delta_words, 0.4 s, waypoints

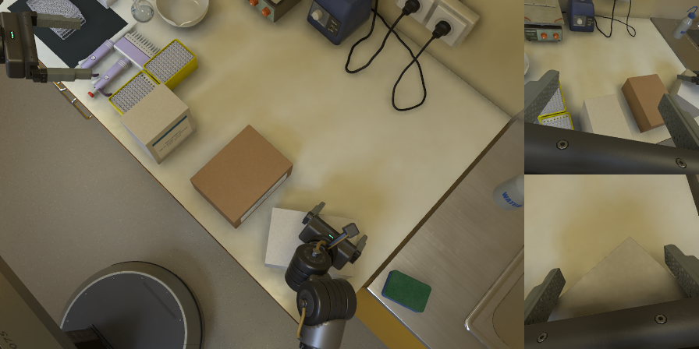R 187 982 190, 46 69 56, 77 0 -64, 110. L -334 693 462, 86 45 25, 32 -8 -94, 110. Camera 1060, 1 95 30, 100 -1 0

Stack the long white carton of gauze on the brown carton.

R left 64 near 45 tipaway 0 L right 0
